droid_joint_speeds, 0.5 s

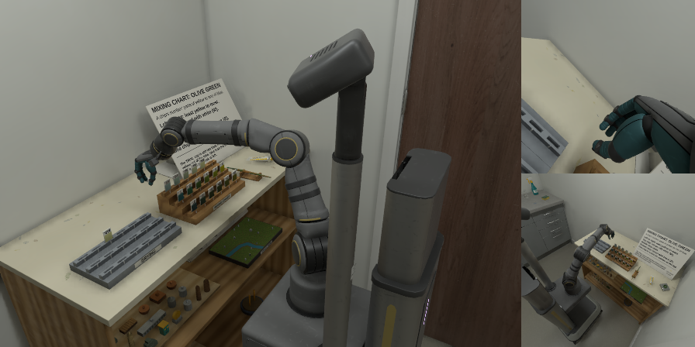R joints 44 23 62 82 -36 45 24, 596 28 944, 12 1 -99, 99 -1 12, 16, tips 13 25 104, 18 54 105, 4 54 105. Torso joints 347. Base. Camera -280 794 1535, 47 -75 -46, -86 -51 -3

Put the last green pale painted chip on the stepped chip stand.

[-0.75, 0.19, -0.22, -0.17, -0.48, 0.17, 0.62, 0.80, 0.000, 0.000, 0.000, 0.000, 0.000, 0.000, 0.000, 0.000, 0.000, 0.001, 0.000, 0.000, 0.000]
